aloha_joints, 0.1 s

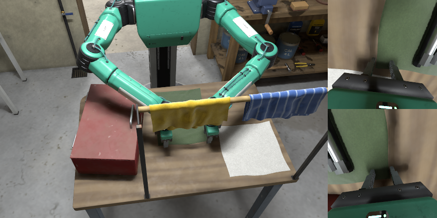R joints 98 19 -116 77 -74 71 -37, 670 -94 13, -4 0 -100, 100 0 -4, 44. L joints 85 22 -94 76 89 -85 -37, 676 101 13, -4 1 -100, -100 0 4, 42. Torso joints 560. Base. Camera 1380 -193 1091, -63 9 -77, 14 99 0
[1.487, 0.391, -1.635, 1.321, 1.547, -1.486, -0.641, 0.38, 1.717, 0.331, -2.019, 1.340, -1.299, 1.244, -0.651, 0.40, 0.560, 0.000, 0.000, 0.000]

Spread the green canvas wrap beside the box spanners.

[1.484, 0.388, -1.636, 1.317, 1.546, -1.485, -0.642, 0.39, 1.714, 0.329, -2.020, 1.336, -1.298, 1.244, -0.654, 0.40, 0.560, 0.000, 0.000, 0.000]
